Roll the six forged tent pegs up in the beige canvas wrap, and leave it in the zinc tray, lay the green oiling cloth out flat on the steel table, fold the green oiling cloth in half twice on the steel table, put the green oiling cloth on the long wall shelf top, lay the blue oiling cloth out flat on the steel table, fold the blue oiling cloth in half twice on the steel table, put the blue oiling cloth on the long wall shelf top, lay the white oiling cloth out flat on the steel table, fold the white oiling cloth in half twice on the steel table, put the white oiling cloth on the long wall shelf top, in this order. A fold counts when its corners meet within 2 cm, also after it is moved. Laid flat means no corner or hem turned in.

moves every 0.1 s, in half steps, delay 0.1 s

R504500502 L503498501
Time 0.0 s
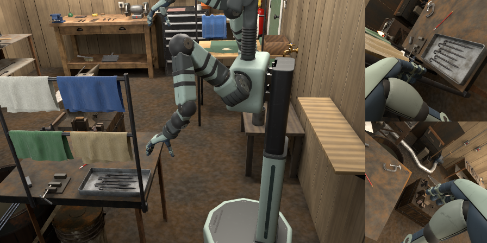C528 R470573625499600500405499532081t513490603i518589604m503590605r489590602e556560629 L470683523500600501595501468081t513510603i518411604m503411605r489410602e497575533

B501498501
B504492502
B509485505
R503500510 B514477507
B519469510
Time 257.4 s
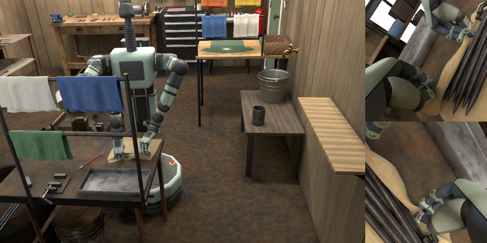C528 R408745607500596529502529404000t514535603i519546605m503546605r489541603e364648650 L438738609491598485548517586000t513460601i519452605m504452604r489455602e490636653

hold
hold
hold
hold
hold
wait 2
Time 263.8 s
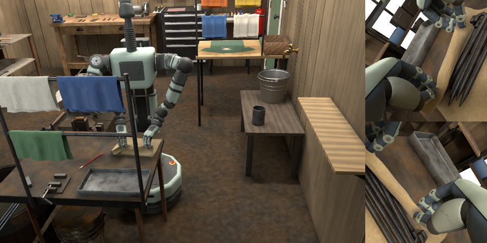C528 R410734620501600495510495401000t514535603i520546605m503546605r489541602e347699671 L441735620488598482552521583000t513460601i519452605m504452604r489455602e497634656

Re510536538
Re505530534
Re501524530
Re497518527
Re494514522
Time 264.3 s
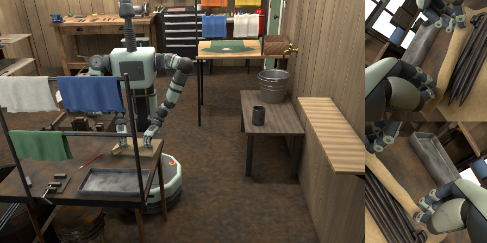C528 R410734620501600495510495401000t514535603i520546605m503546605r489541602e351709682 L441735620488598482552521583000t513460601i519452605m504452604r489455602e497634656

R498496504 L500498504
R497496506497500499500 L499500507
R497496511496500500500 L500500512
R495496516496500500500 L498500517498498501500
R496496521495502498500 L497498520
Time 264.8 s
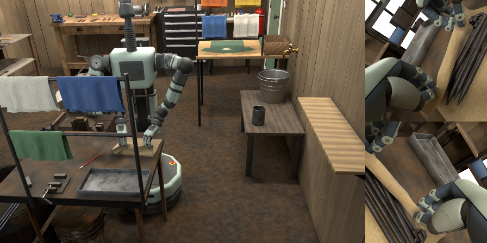C528 R409734622501600493510493401000t514535603i520546605m503546605r489541602e349710685 L441735621488598482552521583000t513460601i519452605m504452604r489455602e498634656

R496496525493504499500 L498500522498498501500
R493498525493502499500 L498500522498498501500
R495498524495502498500 L499502519497496502500
R495500524495502498500 L500502521
R498500524493502499500 L500502521497498502500
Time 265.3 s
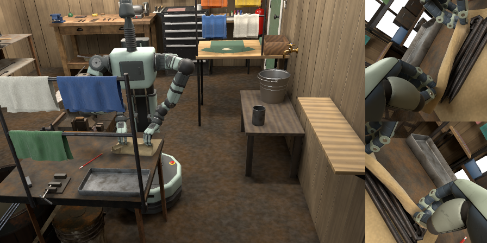C528 R408734627502599487507487401000t514535603i520546605m503546605r489541602e342709685 L441736626487597480549524584000t513460601i519452605m504452604r489455602e499636657

R498500524493502499500 L500502521
R496502525493502499500 L500506521496500500500
R497504527493502499500 L499506519e511524503
R498506524491502500500 L499506519497502502500e514526504
R499508526493500499500 L501506518
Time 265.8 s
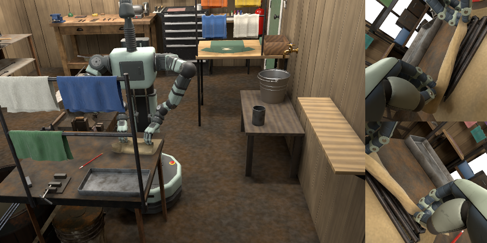C528 R408734633502598480505480402000t514535603i520546605m503546605r489541602e335702681 L441737631487596477549527583000t513460601i519452605m504452604r489455602e501641657

R498508524493500499500 L501508518497500502500
R498510522493502499500 L501510518497500502500
R499510519491502500500 L503510517495500503500
R500514521491500500500 L502510515495500503500
R499516519490500499500 L502512515495500503500
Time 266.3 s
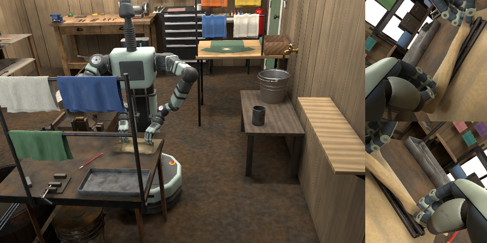C528 R408737638502596472505472404000t514535603i520546605m503546605r489541603e334693672 L441739635484595474548530582000t513460601i519452605m504452604r489455602e503648657

R499514514493500499500 L502512512495500503500
R500512512493500499500 L501510511
R498510508 L499506507497500502500
R498504505497500499500 L498502505
R498502504
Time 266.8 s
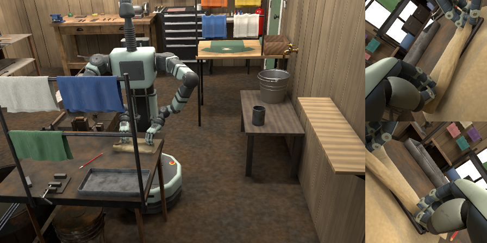C528 R408741641502594466504466406000t514535603i520546605m503546605r489541602e338686665 L442742637482594471547534581000t513460601i519452605m504452604r489455602e504656658

hold
Rm501493497
hold
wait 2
R499500503 L501500502
R500502504501502502500 L501502502501500497500
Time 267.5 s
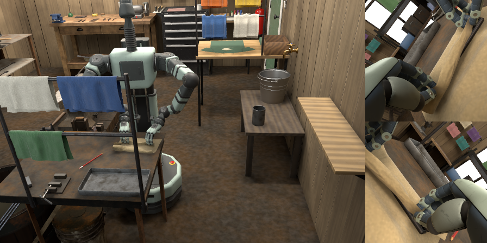C528 R408741641502594466504466406000t514535603i520546605m504546605r489541602e338686665 L441742637482594470547534581000t513460601i519452605m504452604r489455602e504656659

R499506507503502501500 L501504502
R498508505504504500500 L498504501502498499500
R498510505 L499506503503496498500
R499510503503504501500 L499506503503498498500
R500510500 L499508498
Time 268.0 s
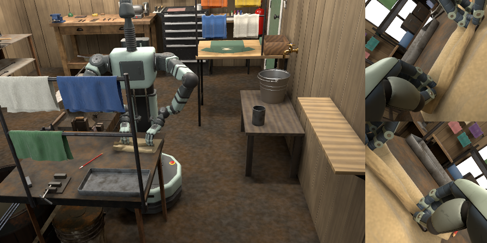C528 R408743642501595468502468405000t514535603i520546605m504546605r489541602e339689667 L442744637484595472546532583000t513460601i519452605m504452604r489455602e503656658

R498510501 L498508497
R497508499t502521490 L499508498
L497504499
R499504498
Ri497486494
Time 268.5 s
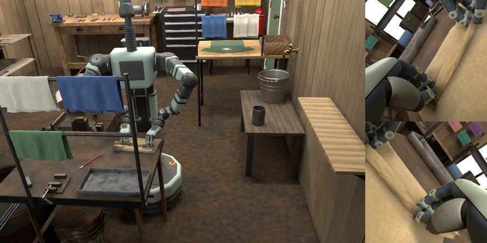C528 R408745642500595468502468405000t514535603i520546605m504546605r489540602e340689666 L441745636484595473547532583000t513460601i519452605m504452604r489455602e502657657

R498504501m500493497 L500500500
R498504501502500499500
Rr500499500
hold
Rm501493497
hold
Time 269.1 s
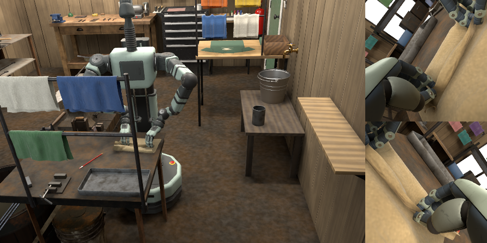C528 R408745642501595469501469405000t514535603i519546605m504545605r489539602e340688666 L441745636484595473547532583000t513460601i519452605m504452604r489455602e502657657

hold
L499500503502500499500
R498502501r500501500 Lt502487495i498511496m500503499
Rt500513495i498491497m500496498r500504500 L501498502502500499500t502492497i498509497m500502499
R499500503504500500500t499501499i498499499m500501499r500508500 L501498502503500498500i498508497
R498498504504498500500t499494501i499504500m500504500r500508500 L502498503t501499499i498505498m500501499r500498500
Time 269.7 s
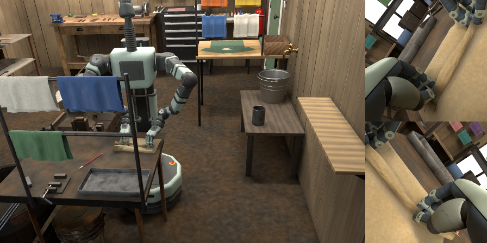C528 R408745642501595469501469405000t514535604i519546606m504545605r489541602e339689666 L441745636485595474547530583000t513460602i519451605m503452604r489455602e502656657

R496498505504498500500t499495501i499503500r500506501 L500498504502502496500t500507501i499501499m500499500r500495500
R498496505t498492501i500505500m499506501r500506501 L503498505502502496500t500512503i499497500m500496501r500493500
R500498509503498501500t499496500i500503500m500503500r500504500 L502496508503500498500t501511502i500497500m500497501r500495500
R500498509503498501500t500496500i500504500m500504500r500505500 L503498510505500497500t500510502i500495501m500495501r500495500
R500498509504500500500t500499500i500502500m500502500r500502500 L503498510505502497500t500504500i500498500m500498500r500498500
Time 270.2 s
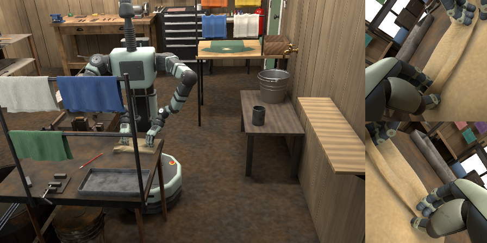C528 R408745643501596473503473404013t512527604i518552605m504552605r489552602e337691668 L442745638487597478548525584012t513473604i518448605m503448605r489448602e502652657

R500498512504500500500t500498500i500502500m500503500r500503500 L501498511507502496500t500503500i500497500m500497500r500497500
R498498513506500499500t500498500i500502500 L503500514509502495500m500499500
R497500515506500499500 L504500516509502495500m500499500
R498500517504500500500 L505500520509502495500
R499498519504500500500 L505498520507502496500
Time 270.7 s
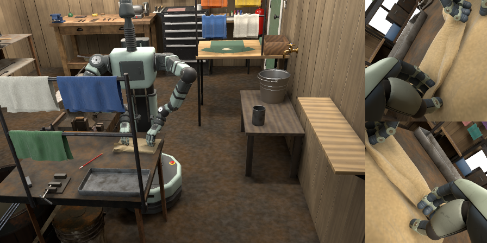C528 R408745646501598478503478403018t512524604i518555605m504555605r489555602e335695673 L443745641491598485551517584018t513475604i518445605m503446605r489445602e502647657

R499500519 L505498520507500496500
R499500519503500501500 L505498520505500497500
R497500520 L502498520505500497500
R495500516 L503498517505500497500
R495498512 L501498513
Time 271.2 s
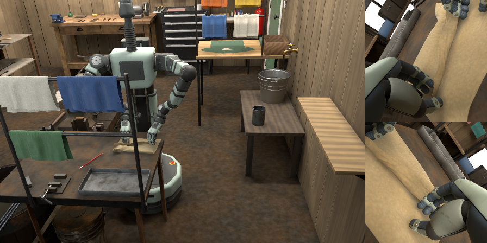C528 R408745651501598480503480402018t512524604i518555605m504555605r489555602e334697676 L445745646494599490552511585018t513475604i518445605m503446605r489445602e501644657

R496496509502502499500 L500496509503500498500
R495492507 L499492507503500498500
R492488507 L498486505502500496500
R492484507500502500500 L499484507
R491482505 L500480504502500499500
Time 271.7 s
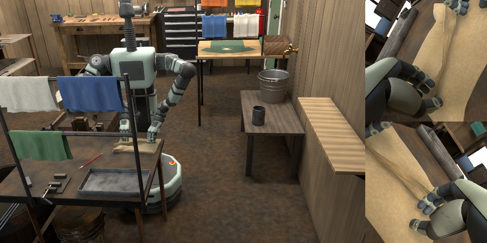C528 R406743653501598481502481402018t512524604i518555605m504555605r489555602e332699679 L445743648496600493552508585018t513475604i518445605m503446605r489445602e500640656

R491480505501502502500 L500480504503500498500
R490480503501502502500 L501480502
R491484505502502499500 L499482503502500499500
R495488503 L501488502
R497492502 L498492501
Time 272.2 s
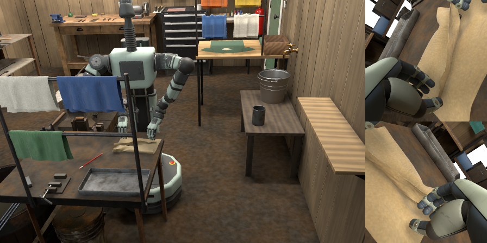C528 R404739654501598483500483401018t512524604i518555605m504555605r489555602e330701684 L445738648497600495552506585018t513475604i518445605m503446605r489445602e499635657

L499496503502500499500
hold
hold
hold
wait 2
R503500501 L501500502
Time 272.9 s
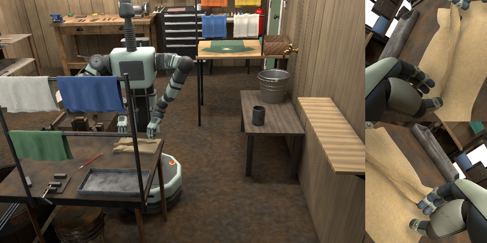C528 R404738654500598483500483402018t512524604i518555605m504555605r489555602e329702684 L445738648497600496552505585018t513475604i518445605m503446605r489445602e498633657

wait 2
L501500502
hold
R498498501 Lt500501500
R497492499498500501500
R495486496t500499500r500501500 Li500499500m500499500r500499500
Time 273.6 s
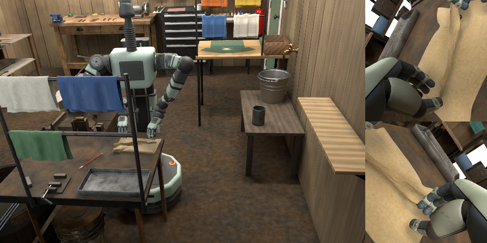C528 R404738653500598483500483402018t512524604i518555605m504555605r489555602e329702684 L445738648497600496552505585018t513476604i518445605m503446605r489445602e498633657

R490472490496498500500 L498498501
R482460485494498501500i500501500m500501500r500501500 L497496499500498500500t500501500m500498500r500499500
R474450478492496502500t500499500 L498494497m500499500r500499500
R466446476489496501500i500501500m500501500r500501500e467488514 L497492495502498499500t500501500i500499500m500499500
R458448475489496501500t500498500i500501500m500501500r500501500e459480516 L493488492502498499500t500502500i500498500m500498500r500498500
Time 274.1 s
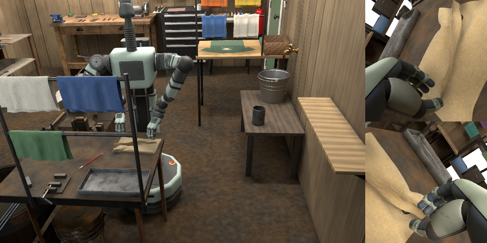C528 R400730650499598479502479402020t512523604i518555605m504555605r489556602e325701686 L445737648497600496551505586020t513477604i518444605m503444605r489444602e498632657

R452454476489496501500i500501500m500501500e451472519 L490486490502496499500t500501500i500499500m500499500r500499500
R449460478490496499500t500498500i500502500m500502500r500502500e442464524 L482484485502492499500t500504500i500496500m500496500r500496500
R448470481492496493500r500501500e441462533 L477482479503488498500t500501500i500499500m500499500r500499500
R470480487497502483500t500498500i500502500m500502500r500502500e461480536 L475484480502488499500t500504500i500496500m500496500r500496500
R498490497503506473500t500499500r500501500e482498529 L477488483499490498500t500501500i500499500m500499500r500499500
